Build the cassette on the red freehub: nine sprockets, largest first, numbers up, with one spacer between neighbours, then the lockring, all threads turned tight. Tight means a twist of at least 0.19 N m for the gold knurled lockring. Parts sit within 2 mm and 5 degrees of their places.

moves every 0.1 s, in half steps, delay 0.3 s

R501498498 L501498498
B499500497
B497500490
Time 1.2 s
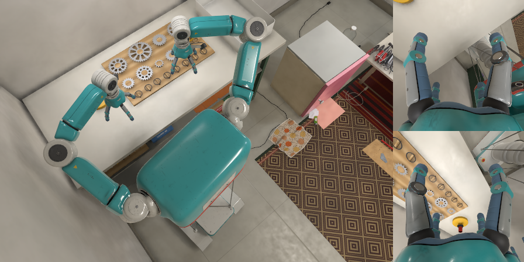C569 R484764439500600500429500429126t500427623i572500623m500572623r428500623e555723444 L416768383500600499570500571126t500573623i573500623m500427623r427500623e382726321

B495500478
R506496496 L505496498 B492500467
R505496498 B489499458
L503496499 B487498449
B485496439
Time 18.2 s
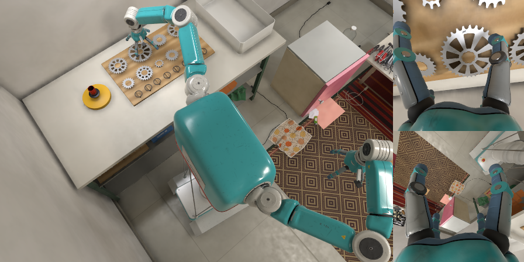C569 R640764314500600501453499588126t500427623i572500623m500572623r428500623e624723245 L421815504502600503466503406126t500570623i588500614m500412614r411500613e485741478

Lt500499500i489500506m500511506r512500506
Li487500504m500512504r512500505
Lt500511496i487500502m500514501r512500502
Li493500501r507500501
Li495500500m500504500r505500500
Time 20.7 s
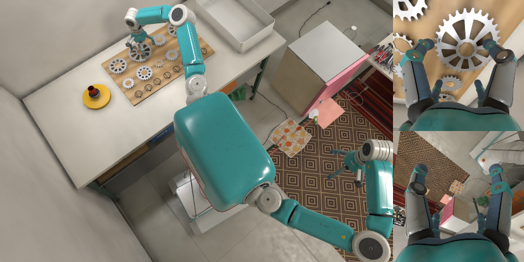C569 R640764314500600501453499588126t500427623i572500623m500572623r428500623e624723245 L421816504502600503403502478109t500561623i561500623m500439623r439500623e483737477

hold
hold
L489516508
L480532517
L480528517499500502500
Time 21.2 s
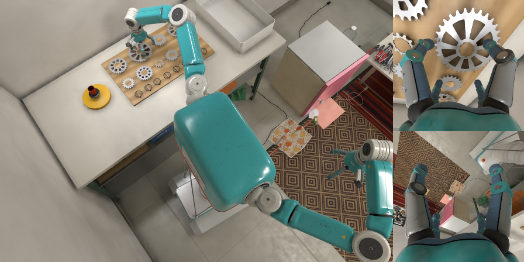C569 R640764314500600501453499588126t500427623i572500623m500572623r428500623e624723245 L421816504502600503403502478109t500561623i561500623m500439623r439500623e484737477

L488514510
L496504504
hold
hold
hold
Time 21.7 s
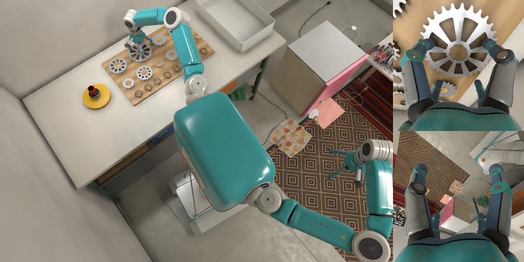C569 R640764314500600501453499588126t500427623i572500623m500572623r428500623e624723245 L418822507501600502402501478109t500561623i561500623m500439623r439500623e477740476

hold
L501502498
L500508500
L500510500
L498510499
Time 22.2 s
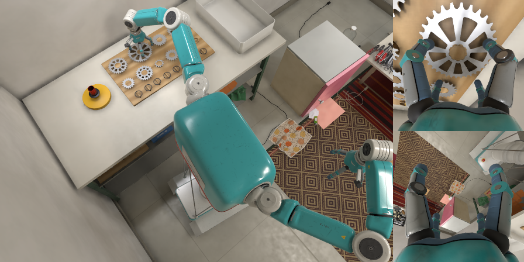C569 R640764314500600501453499588126t500427623i572500623m500572623r428500623e624723245 L418822507501600502403501478109t500561623i561500623m500439623r439500623e477740476

L500508500
L500506500
L500506500
L498506499
L498504499
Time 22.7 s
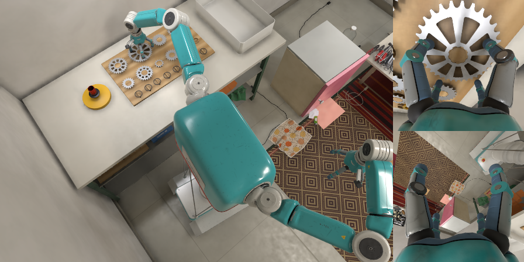C569 R640764314500600501453499588126t500427623i572500623m500572623r428500623e624723245 L418825507501600502403502478109t500561623i561500623m500439623r439500623e476741476

L501504498
L501504498
L498504499
L498504499
L498498499
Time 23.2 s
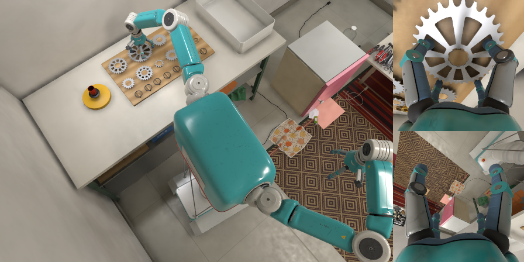C569 R640764314500600501453499588126t500427623i572500623m500572623r428500623e624723245 L418827507501600502403501478109t500561623i561500623m500439623r439500623e475742476

hold
hold
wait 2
L500498500
hold
hold
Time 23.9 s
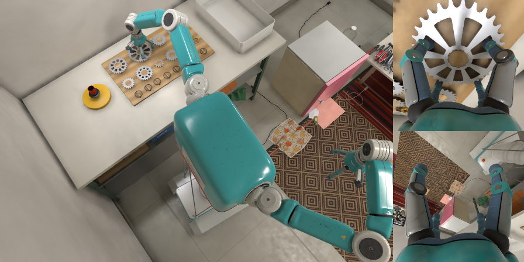C569 R640764314500600501453499588126t500427623i572500623m500572623r428500623e624723245 L418827507501600502403501478109t500561623i561500623m500439623r439500623e475742476

L500496500t500499500i498500500m500501500r501500500
Lt500494500i494500500m500505500r505500500
hold
Li494500500m500505500r505500500
Lm500500501r501500500
hold
Lt500497500
Lt500499500i494500501m500506500r506500501
Lt500498500i493500501m500508500r508500501
hold
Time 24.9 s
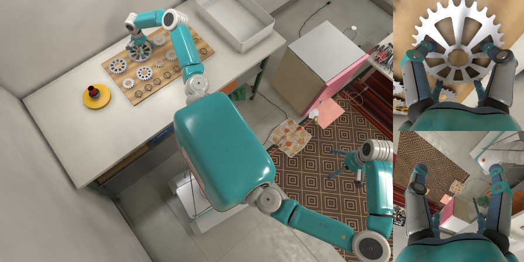C569 R640764314500600501453499588126t500427623i572500623m500572623r428500623e624723245 L418827507501600502403501478101t500556623i553500623m500442623r442500623e475742476

hold
L498494499
L500490500
L500488500m500506501
L500484500500498500500
L499478497500496500500
L496472494500494500500
L486464484500490500500
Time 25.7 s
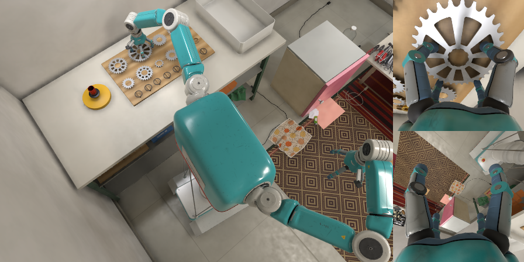C569 R640764314500600501453499588126t500427623i572500623m500572623r428500623e624723245 L418826507501600502403502478101t500556623i553500623m500442623r442500623e476741476

L473462469500486500500
L458470445500484500500
L443478427500482500500
L436480419500480500500
L435476416498480499500
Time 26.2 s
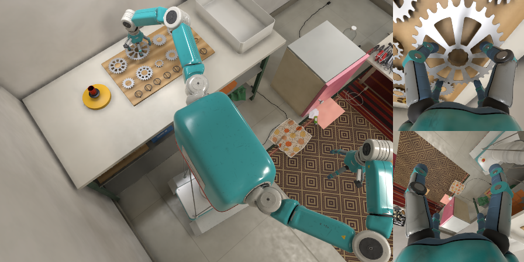C569 R640764314500600501453499588126t500427623i572500623m500572623r428500623e624723245 L414818502501600502405501469101t500556623i553500623m500442623r442500623e476739475

L436470419498480499500
L439466420500480500500
L439462420500478500500
L438462422500478500500
L436464421500478500500
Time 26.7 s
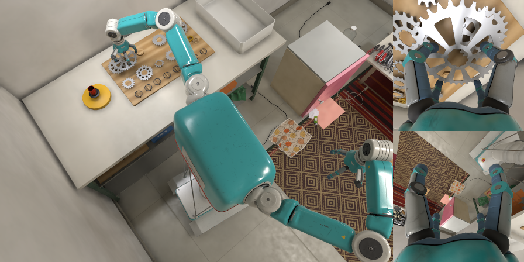C569 R640764314500600501453499588126t500427623i572500623m500572623r428500623e624723245 L397811480501600502413502451101t500556623i553500623m500442623r442500623e465738471

L437468420500480500500
L436478417500480500500
L436488419499480502500
L436494419499482502500
L437498420500484500500
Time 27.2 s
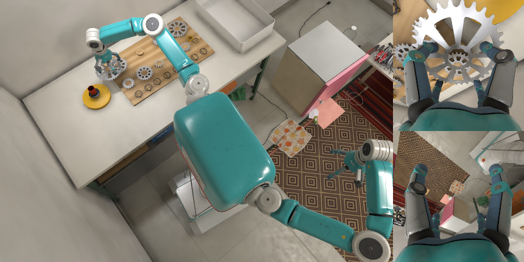C569 R640764314500600501453499588126t500427623i572500623m500572623r428500623e624723245 L380802458500600503424502435101t500556623i553500623m500442623r442500623e449737461

L447502431502486501500
L461504449500488500500
L477504471500492500500
L486506484
L493504492499498502500
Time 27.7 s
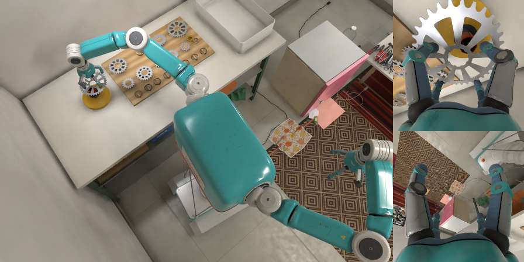C569 R640763314500600501453499588126t500427623i572500623m500572623r428500623e624723245 L364802438499600503436502423101t500556623i553500623m500442623r442500623e434739445

hold
L502498501
hold
L500498500
hold
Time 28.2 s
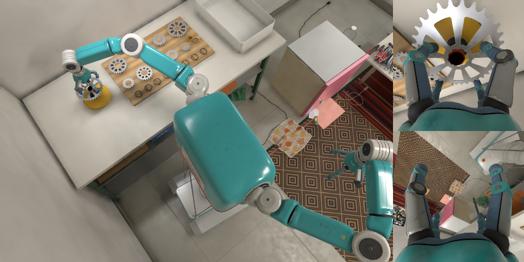C569 R640763314500600501453499588126t500427623i572500623m500572623r428500623e624723245 L361803434499600503438501421101t500556623i553500623m500442623r442500623e433740443

hold
L503500504513500502500
L504504504522502504500
L504502502526502506500
L500500500525500504500
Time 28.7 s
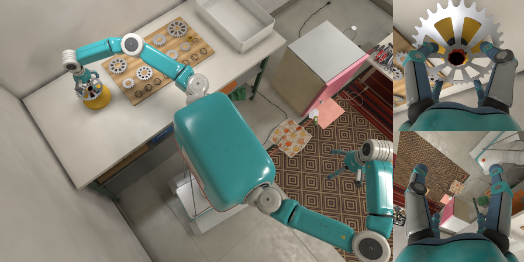C569 R640763314500600501453499588126t500427623i572500623m500572623r428500623e624723245 L361804435499600504438502421101t500556623i553500623m500442623r442500623e433740443

L500502500515500501500
L499504502
L499502506
L499498506
L500498504
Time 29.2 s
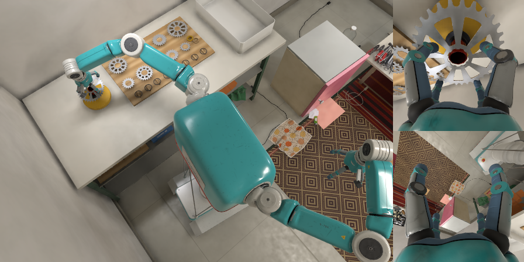C569 R640763314500600501453499588126t500427623i572500623m500572623r428500623e624723245 L361805436496597523437515424101t500556623i553500623m500442623r442500623e433739442

L500498504
L499500506489500499500
L499502506479500498500
L499504506472500497500
L500506504475500496500
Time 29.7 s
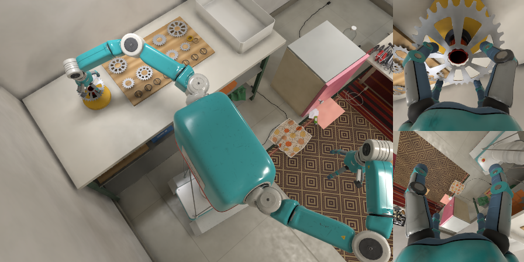C569 R640764314500600501453499588126t500427623i572500623m500572623r428500623e624723245 L361806437496598522437514423101t500556623i553500623m500442623r442500623e433739442

L499504502485500499500
L500500500494500499500
hold
hold
L499500497
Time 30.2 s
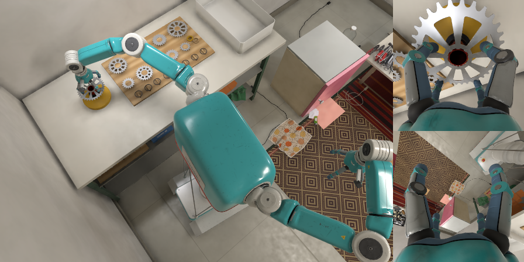C569 R640764314500600501453499588126t500427623i572500623m500572623r428500623e624723245 L361807437498600503438501422101t500556623i553500623m500442623r443500623e433741444

L499502497
L501504498
L501506498
L501510498
L501512498
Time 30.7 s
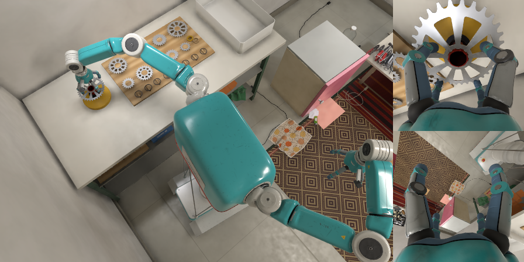C569 R640764314500600501453499588126t500427623i572500623m500572623r428500623e624723245 L361808437498600503438501422101t500556623i553500623m500442623r443500623e433742444

L500514500
L500514500
L500512500
L500510500
L500510500
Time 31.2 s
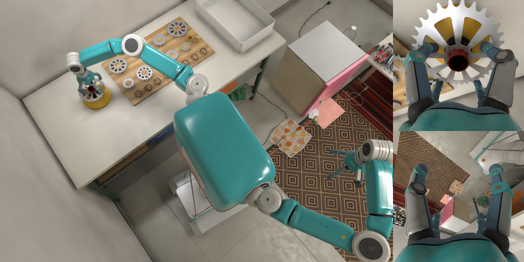C569 R640764314500600501453499588126t500427623i572500623m500572623r428500623e624723245 L361812437498600503438501422101t500556623i553500623m500442623r442500623e433743444

L500510500
Lt500500501i499500501m500504501r504500501
Lt500503500i504500500m500500501r500500501
Lt500505500i507500500m500498500r497500500
Li507500500m500498500r497500500
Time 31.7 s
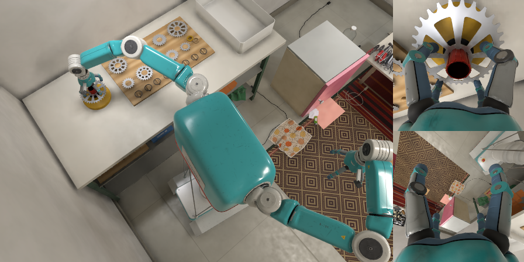C569 R640763314500600501453499588126t500427623i572500623m500572623r428500623e624723245 L361815437498600503438501422101t500556623i553500624m500441623r442500623e432744443

Lt500503500i507500499m500498499
Li503500499
hold
Li499500500
hold
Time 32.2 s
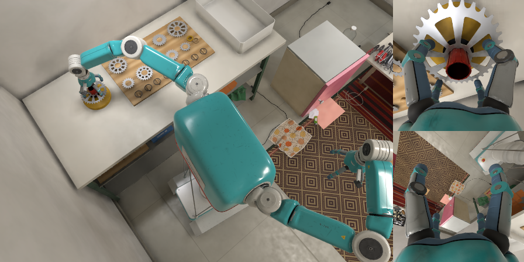C569 R640764314500600501453499588126t500427623i572500623m500572623r428500623e624723245 L361815437498600503438501422109t500561623i562500623m500439623r439500623e432744443

hold
hold
L500484500t500491500i492500500m500509500r508500500
L499466497t500488500i488500500m500513500r511500500
L499448497500496500500t500489500i488500500m500513500r511500500
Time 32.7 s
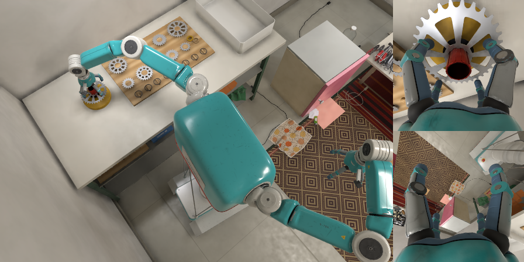C569 R640764314500600501453499588126t500427623i572500623m500572623r428500623e624723245 L361815437498600503438501422110t500562623i561500623m500438623r439500623e432744443

L507438499500490500500t500494500i488500500m500513500r511500500
L538446499498486499500t500496500i488500500m500513500r511500500
L575462497498484499500t500496500i488500500m500512500r512500500
L597478497498484499500t500494500i489500500m500510500r512500500
L603494495499482497500t500492500i495500500m500505500r505500500
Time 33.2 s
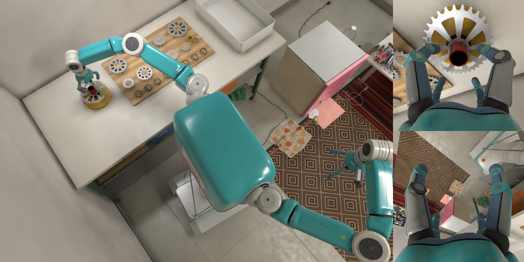C569 R640763314500600501453499588126t500427623i572500623m500572623r428500623e624723245 L363804436498600502442501419082t500549623i547500623m500454623r452500623e437739448

L597516493499478497500t500489500i495500500m500504500r506500500
L590536494499478497500t500498499i495500499m500504499r505500499
L580556497499478497500t500490498i481500495m500518496r519500495
L573568496498478499500t500498500i497500500m500502500r503500500
L583550495496478498500t500489498i489500497m500511497r512500497e549512531
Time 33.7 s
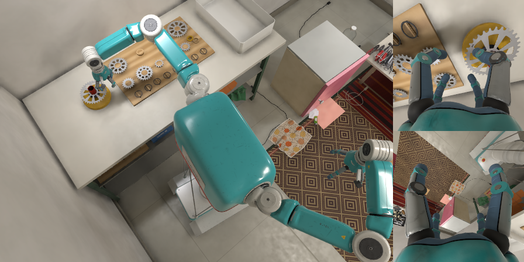C569 R640764314500600501453499588126t500427623i572500623m500572623r428500623e624723245 L389803435498600501457500410059t500538623i535500623m500465623r464500623e456737466

L594522495497478496500t500499501i508500502m500492502r492500502
L580514495498480499500
L557520497500484500500t500503501i509500502
L530520497499486497500
L512518499499488497500
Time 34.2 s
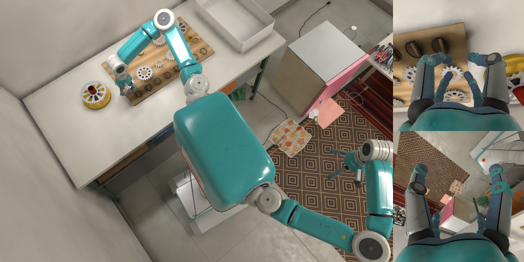C569 R640764314500600501453499588126t500427623i572500623m500572623r428500623e624723245 L412815434499600500477499403045t500531622i527500622m500473622r473500622e471739474

L500510500500492500500
L498504499
hold
hold
hold
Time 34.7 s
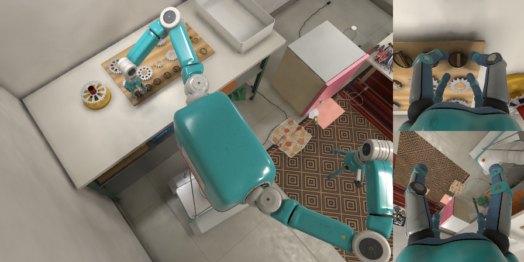C569 R640764314500600501453499588126t500427623i572500623m500572623r428500623e624723245 L418820434499600499487499401053t500533623i533500623m500467623r467500623e472739474

L499508502
L501520503
L502524501
L500522500
L500516500
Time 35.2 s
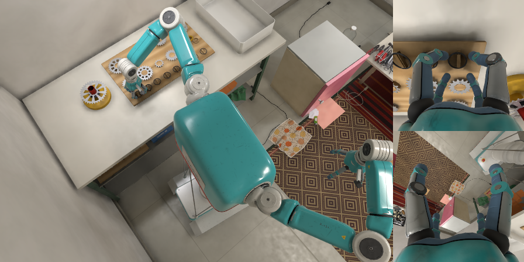C569 R640764314500600501453499588126t500427623i572500623m500572623r428500623e624723245 L418823434499600499487499401053t500533623i533500623m500467623r467500623e472739474

L500510500
hold
L498500499
Lt500496500i496500500m500504500r504500500
Lt500495500i495500500m500505500r505500500
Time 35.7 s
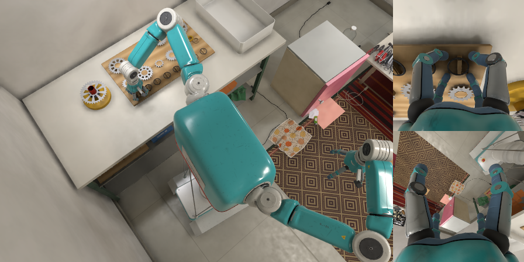C569 R640764314500600501453499588126t500427623i572500623m500572623r428500623e624723245 L418827434499600499487499401053t500533623i533500623m500467623r467500623e470739473

Li495500500m500505500r505500500
Lt500495500i495500500m500505500r505500500
Lt500496500i495500500m500505500r505500500
Lt500499500i498500500m500502500r502500500
Lt500498500i496500499m500504499r504500499
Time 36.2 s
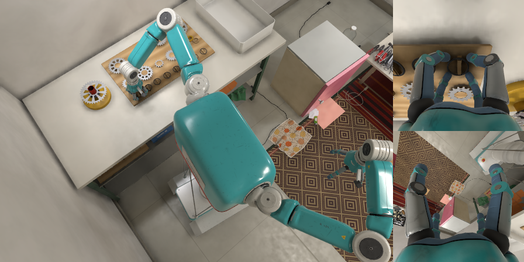C569 R640764314500600501453499588126t500427623i572500623m500572623r428500623e624723245 L418827434499600499487499401041t500527623i527500623m500473623r473500623e470739473

Lt500498499
Lt500497499i496500498m500505498r505500498
Li496500499m500504499r504500499
hold
hold
L500490500
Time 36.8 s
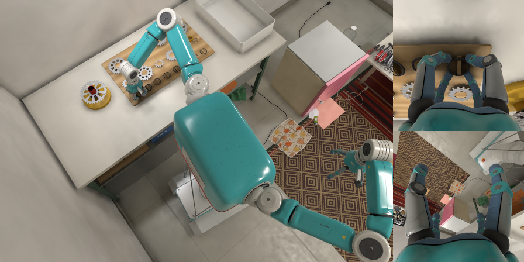C569 R640764314500600501453499588126t500427623i572500623m500572623r428500623e624723245 L418827434499600499487499401038t500526623i526500623m500475623r475500623e470739473

L498480499
L494468499501502498500
L483458498501504498500
L455458496500510500500
L427464495498516499500
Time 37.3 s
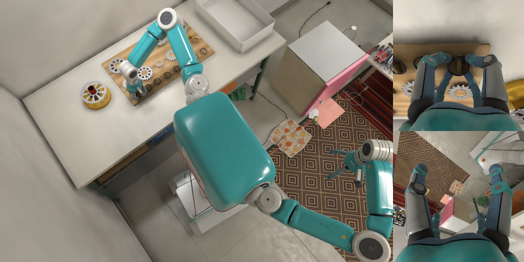C569 R640764314500600501453499588126t500427623i572500623m500572623r428500623e624723245 L418824434499600499487499401038t500526623i526500623m500474623r475500623e471739474

L411472491498520499500
L411476491500522500500
L416464494502524501500
L422450495500526500500
L423444493499528502500
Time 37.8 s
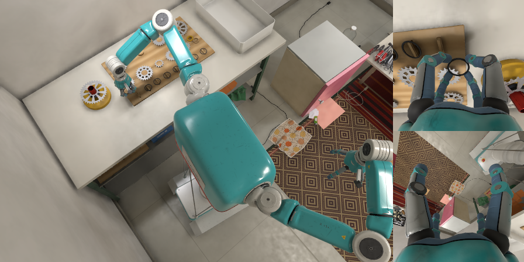C569 R640763314500600501453499588126t500427623i572500623m500572623r428500623e624723245 L399814433500600499472499404038t500526623i526500623m500474623r475500623e459738467

L423450493499528502500
L417468492500526500500
L411488494500526500500
L422500495500524500500
L437504496502522501500
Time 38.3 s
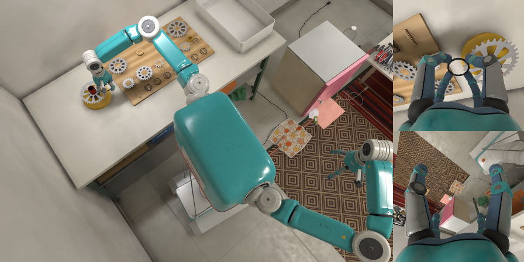C569 R640764314500600501453499588126t500427623i572500623m500572623r428500623e624723245 L377802431500600498448498414038t500526623i526500623m500474623r475500623e444736456

L459506497501518503500
L478508500499516502500
L490506502
hold
hold
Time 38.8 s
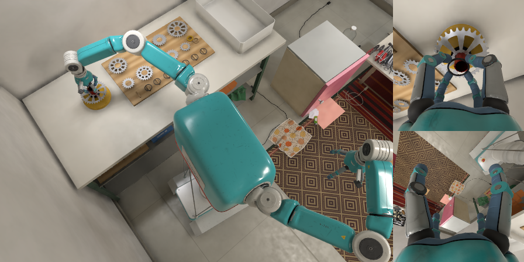C569 R640764314500600501453499588126t500427623i572500623m500572623r428500623e624723245 L363803430499600498434498425038t500526623i526500623m500474623r475500623e433739443

hold
hold
L500502500513500500500
L500504500526500502500
L498504499530500502500
L500506500526500502500
